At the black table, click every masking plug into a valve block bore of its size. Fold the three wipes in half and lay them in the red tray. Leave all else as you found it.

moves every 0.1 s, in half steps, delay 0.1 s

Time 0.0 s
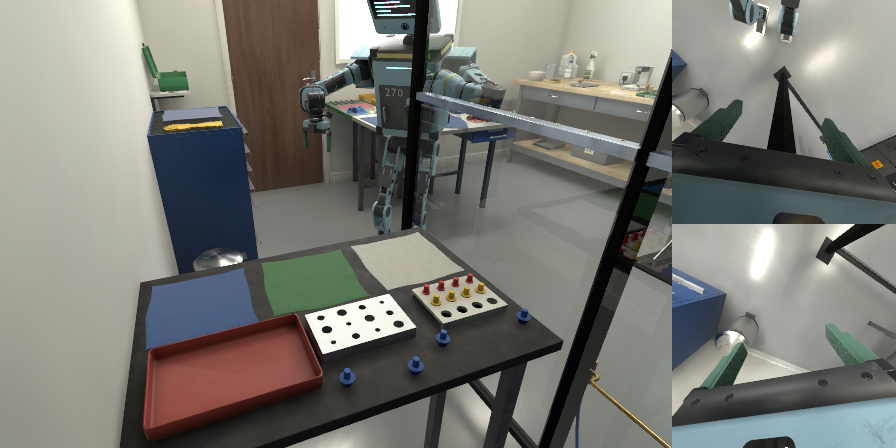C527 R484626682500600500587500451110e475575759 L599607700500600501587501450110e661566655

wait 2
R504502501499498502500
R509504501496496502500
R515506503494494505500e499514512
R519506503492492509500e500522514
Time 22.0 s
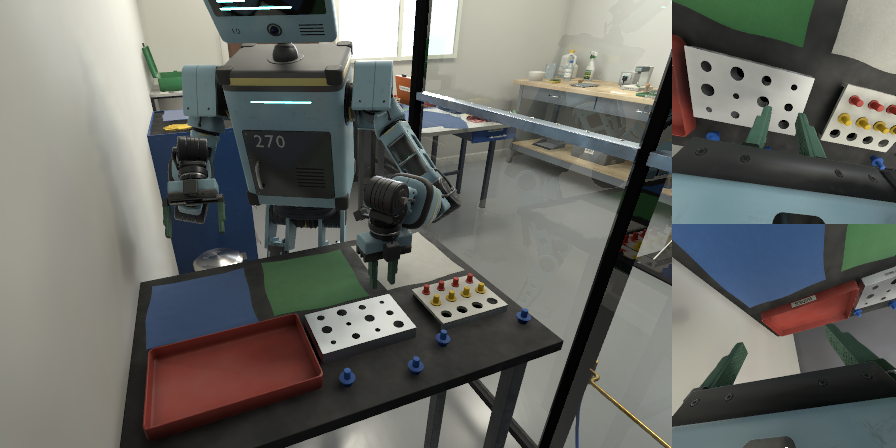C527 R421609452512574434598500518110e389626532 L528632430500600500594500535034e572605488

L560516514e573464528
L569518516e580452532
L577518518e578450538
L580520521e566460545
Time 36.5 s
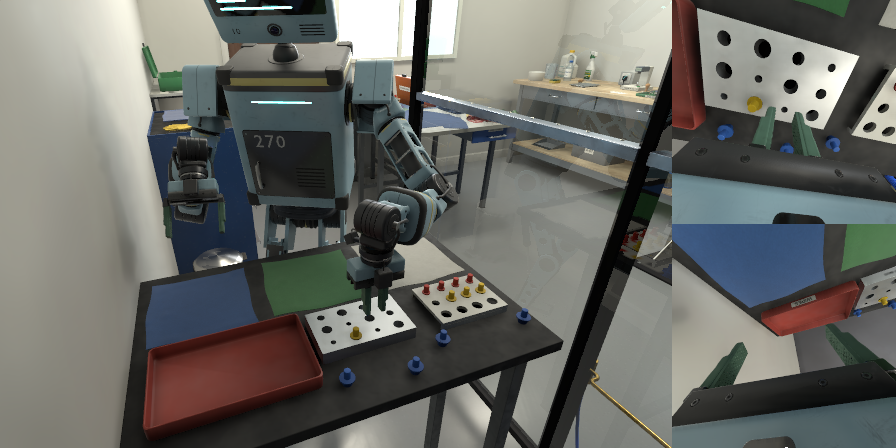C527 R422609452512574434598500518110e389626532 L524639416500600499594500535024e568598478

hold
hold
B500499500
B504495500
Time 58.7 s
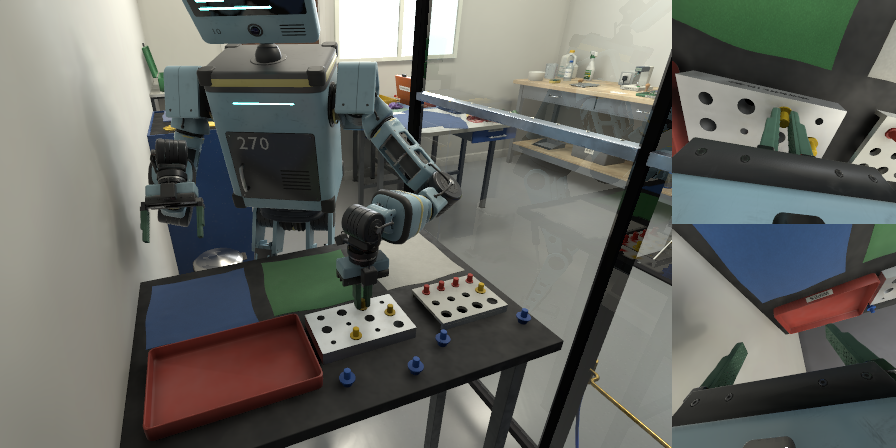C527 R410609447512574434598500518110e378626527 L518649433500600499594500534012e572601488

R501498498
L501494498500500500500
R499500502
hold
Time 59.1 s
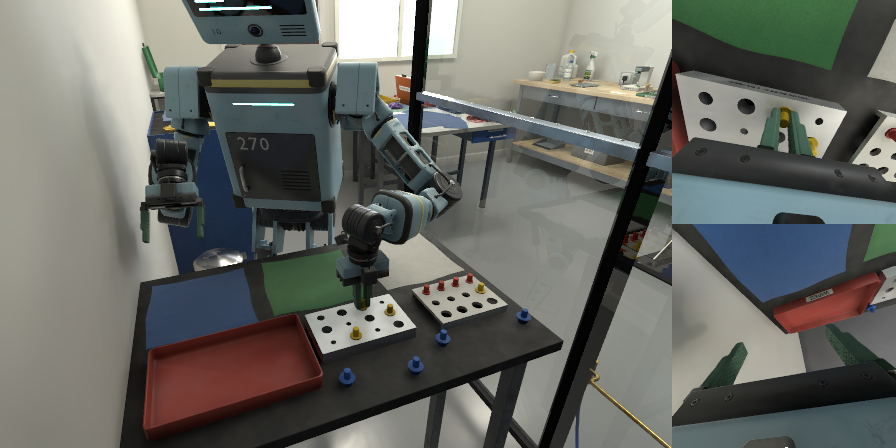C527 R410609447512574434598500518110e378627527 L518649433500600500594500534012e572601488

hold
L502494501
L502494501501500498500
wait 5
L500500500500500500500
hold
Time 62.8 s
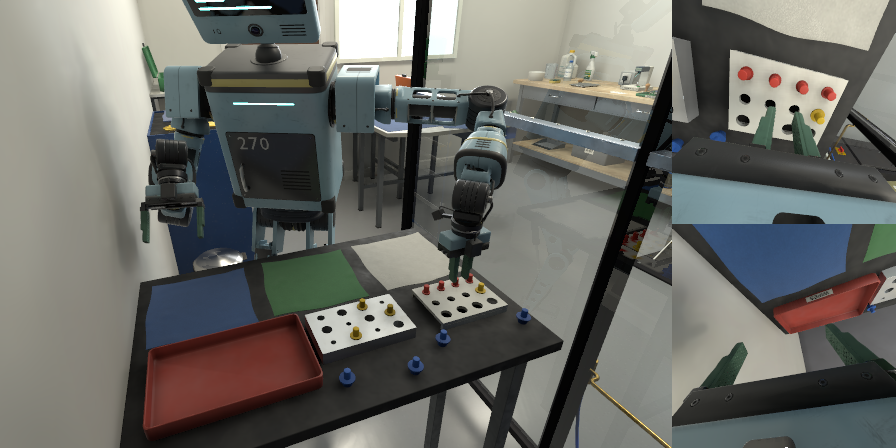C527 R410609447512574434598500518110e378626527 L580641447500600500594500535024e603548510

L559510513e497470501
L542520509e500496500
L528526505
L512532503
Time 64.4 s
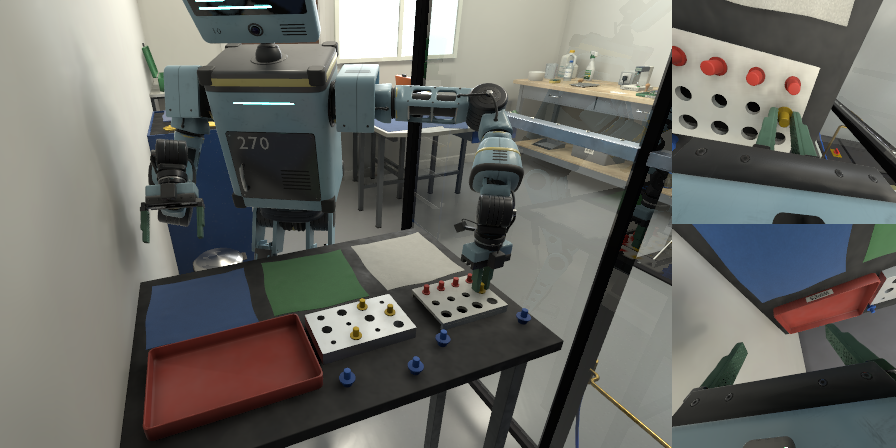C527 R410609447512574434598500518110e378626528 L594651451500600500594500535014e603549511

L500500500500500500495
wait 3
L500500500500500500496
hold
hold
L498484499500502500500
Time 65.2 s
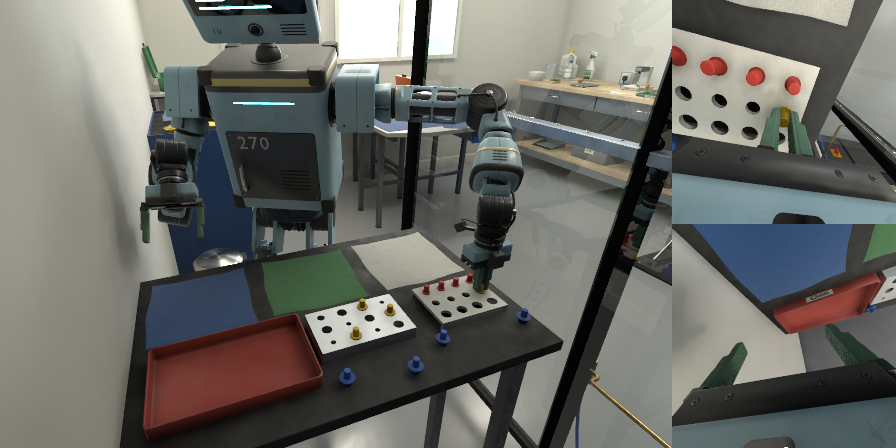C527 R410609447512574434598500518110e378626528 L594651451500600500594500535012e603549511

L498466499
L496452499499502502500
L489450498
L473460494
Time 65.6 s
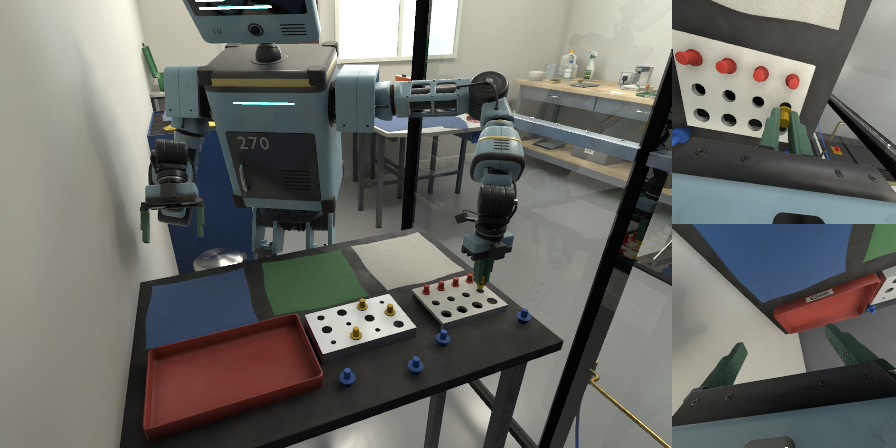C527 R410609447512574434598500518110e378626528 L594644450500600500594500534012e603542510

L452478489
L436490483
L429498483
L425500483
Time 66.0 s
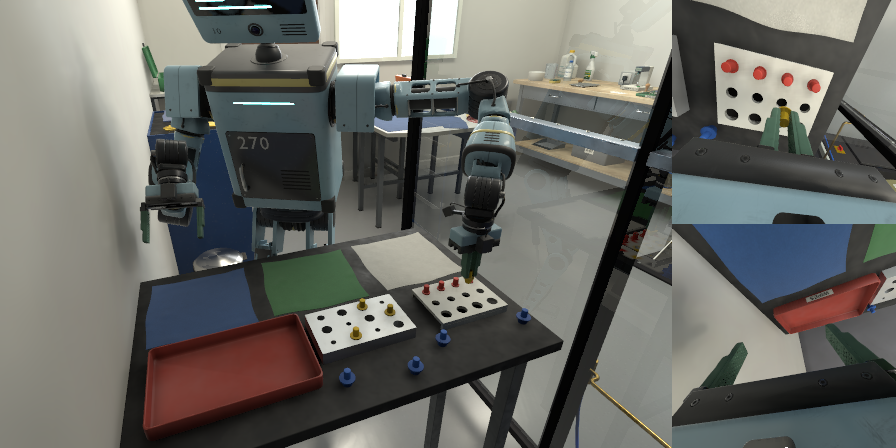C527 R410609447512574434598500518110e378626528 L583639448500600500594500534012e603542510

L423500482
L420500479
L415500479
L413500479
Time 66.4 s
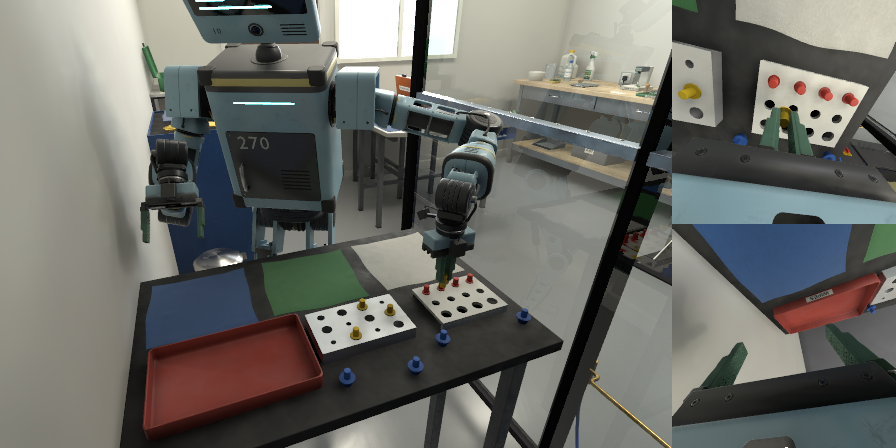C527 R410609447512574434598500518110e378626528 L565639443499600500594501534012e602566511

L413500479501500498500
L411500478
L409502477
L411502478
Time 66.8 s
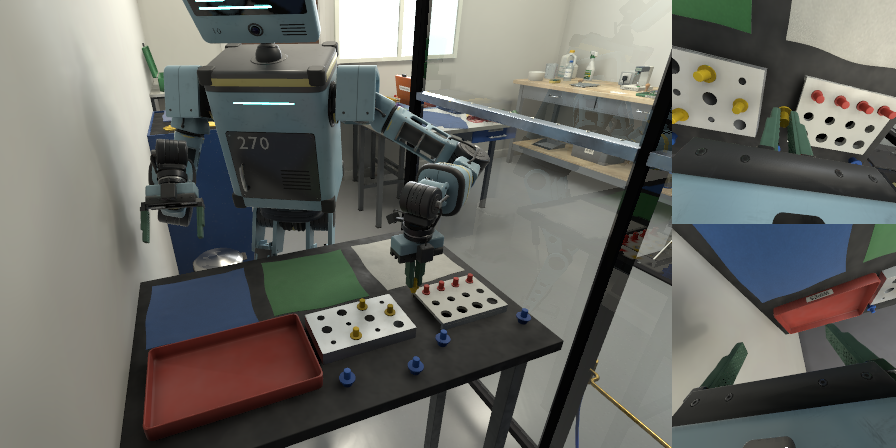C527 R410609447512574434598500518110e378626528 L546639438500600500594500534012e592585502

L413500479
L413500479
L413502479e444526447
L415500479e449512446
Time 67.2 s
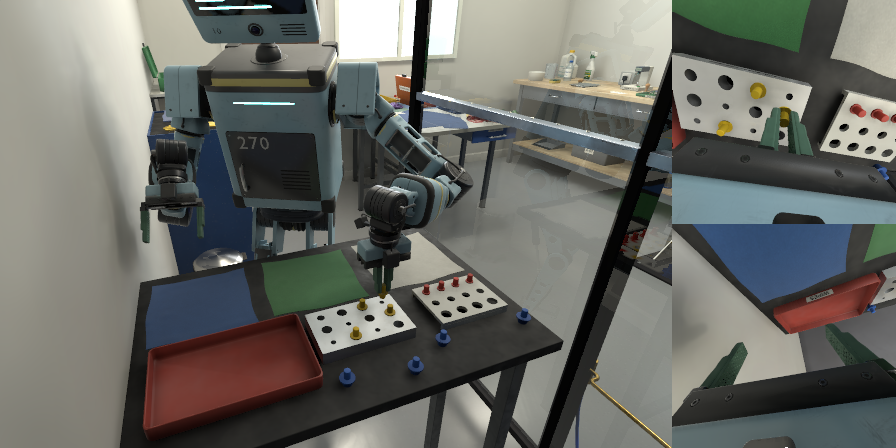C527 R410609447512574434598500518110e378626528 L527639433500600500594500534012e579595491

L420500479e448510452
L423498482e451500455
L426502484e452498457
L432502483
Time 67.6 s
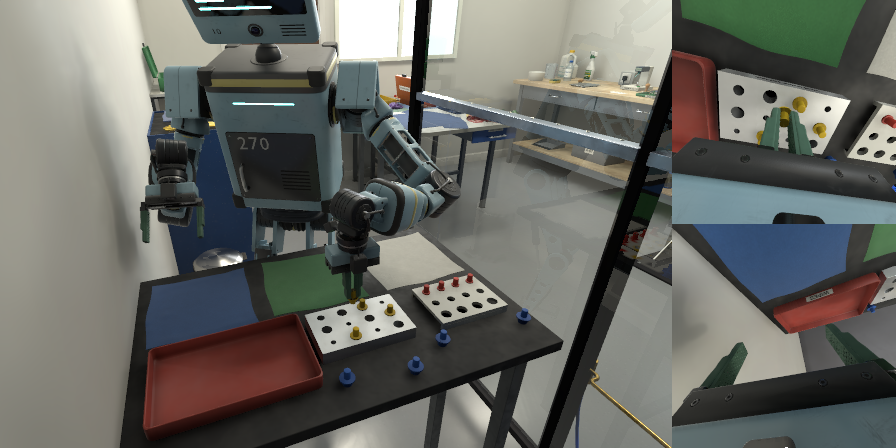C527 R410609447512574434598500518110e378626527 L510639429500600500594500534012e568597480

L435502485
L441504487
L450512488
L467524492
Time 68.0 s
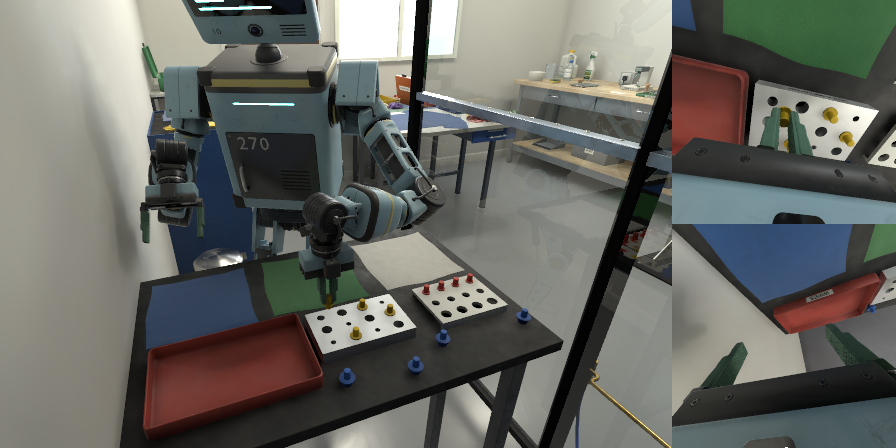C527 R410609447512574434598500518110e378627527 L496640426500600500594500534012e557599473

L482530495
L494520498
hold
L500500500
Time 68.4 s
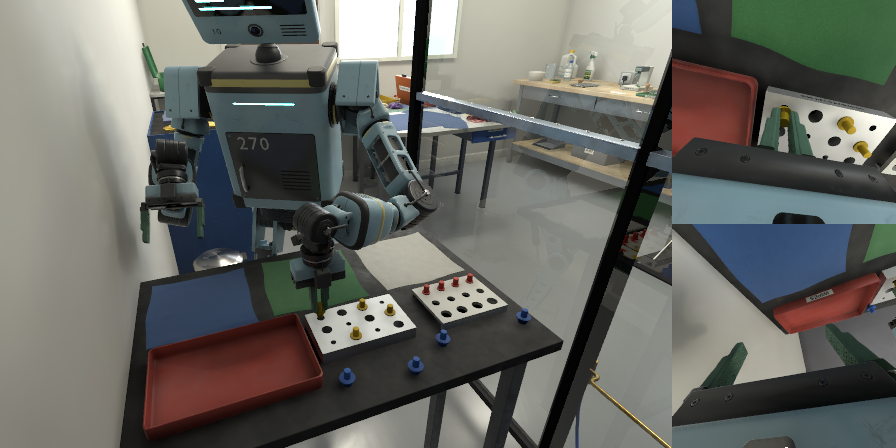C527 R410609447512574434598500518110e378627527 L493644425500600500594500534012e552601473

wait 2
L501502498
L502506497500498500500
L502510497
L501512498
L500512500
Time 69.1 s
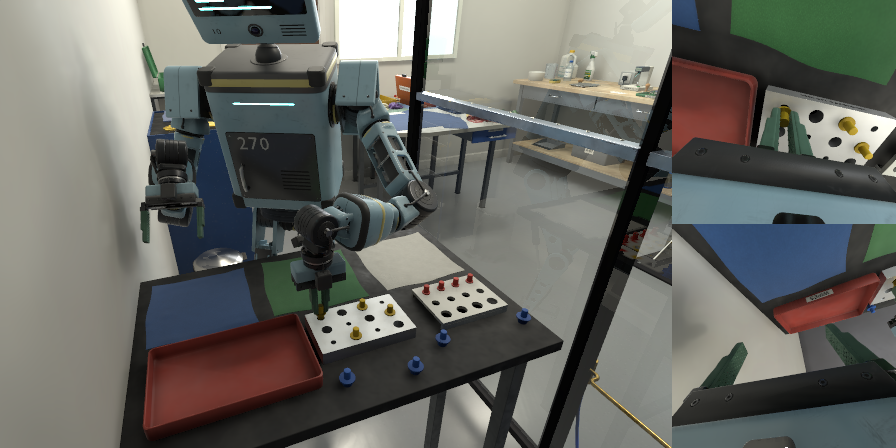C527 R410609447512574434598500518110e378627527 L493645424500600500594500535012e552601473

L499510502
L499510502
L500512500
L500512500
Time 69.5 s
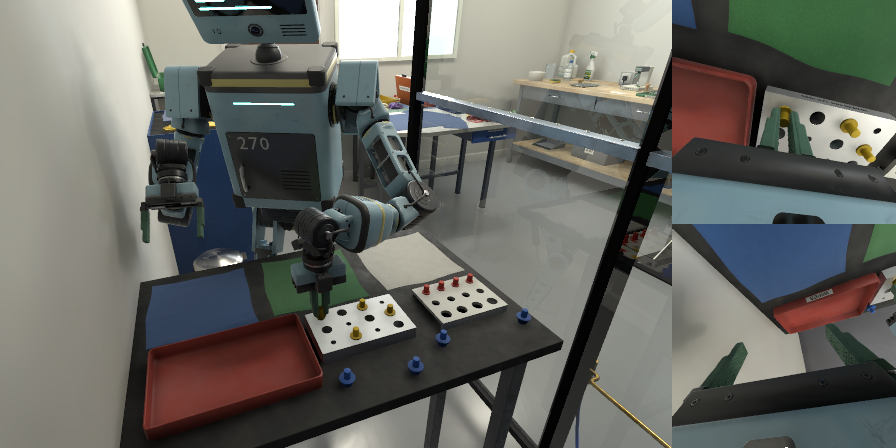C527 R410609447512574434598500518110e378626527 L493647424500600499594500535012e552601473

L500510500
L500512500
L500516500
L500518500
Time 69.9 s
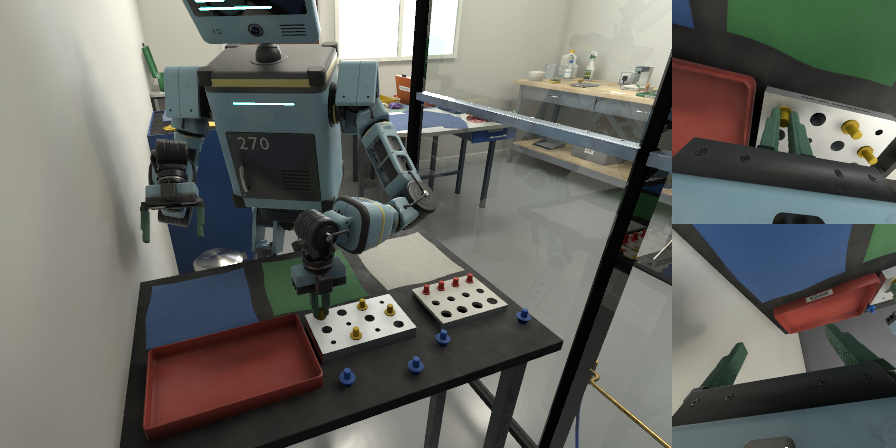C527 R410609447512574434598500518110e378626527 L493648424500600500594500535012e552602473

L500518500
L500520500
L500520500
L500520500
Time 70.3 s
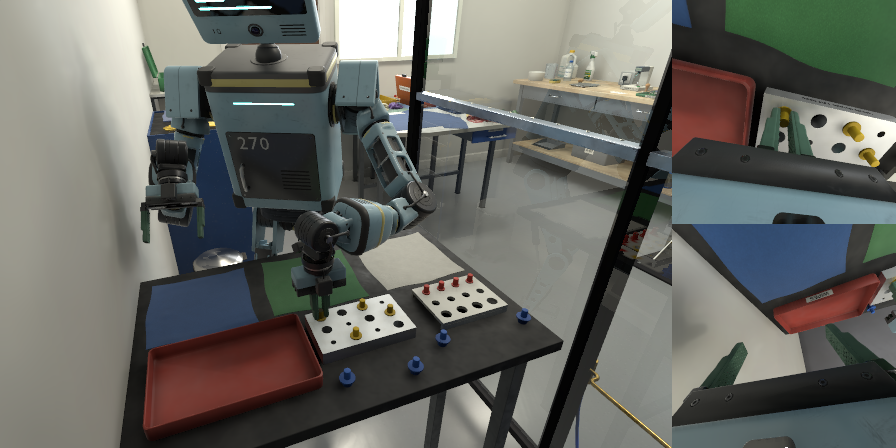C527 R410610447512574434598500518110e378627527 L493649424500600500594500535012e552602474

L500524500
L500526500
L500528500
L500528500
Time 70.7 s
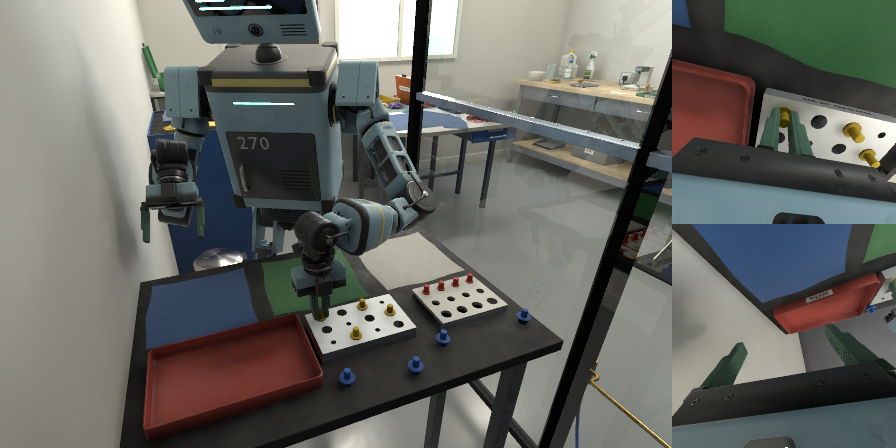C527 R410609447512574434598500518110e378626528 L493649424500600499594500535013e552602474

L500532500
L500534500
R501502496 L499502497
hold
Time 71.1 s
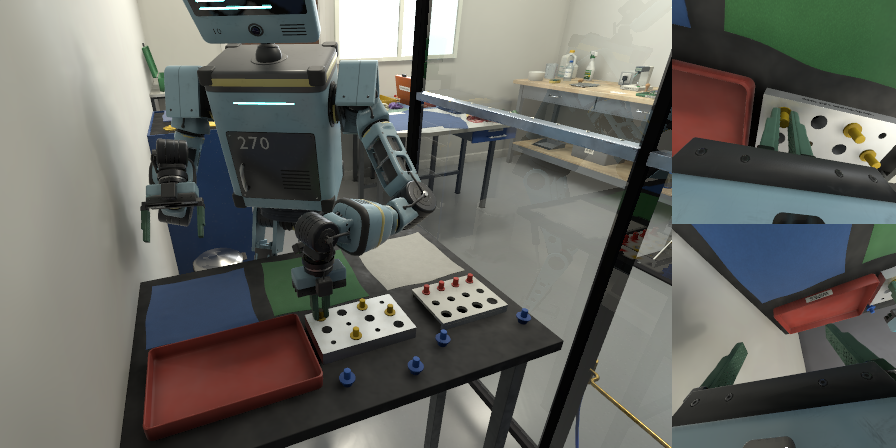C527 R410610448512574434598500518110e378626528 L493649424500600499594500535012e552602474

hold
hold
hold
hold
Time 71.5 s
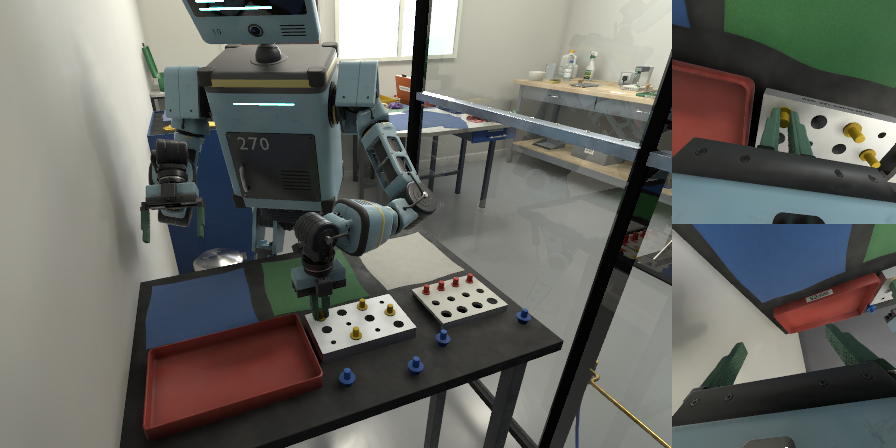C527 R410609447512574434598500518110e378627527 L493649424500600500594500535012e552602474

L500500500
L500496500
hold
hold
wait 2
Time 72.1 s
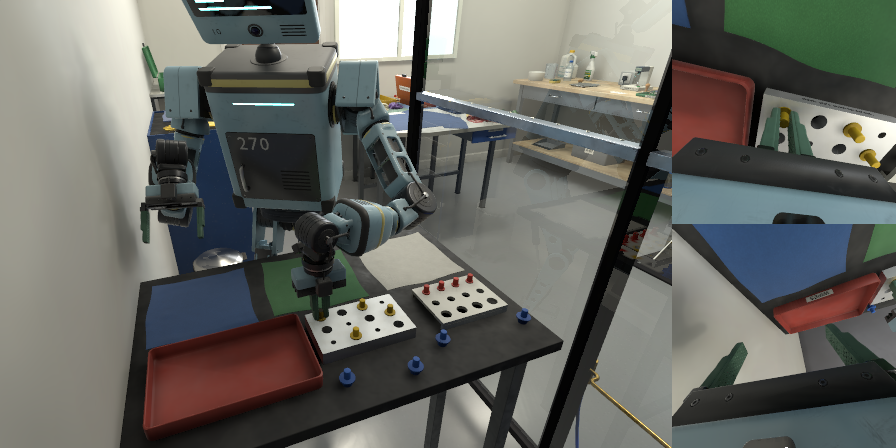C527 R410609447512574434598500518110e378627527 L493649424500600500594500535012e552602474

hold
L500500500
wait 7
L500500500500500500512
hold
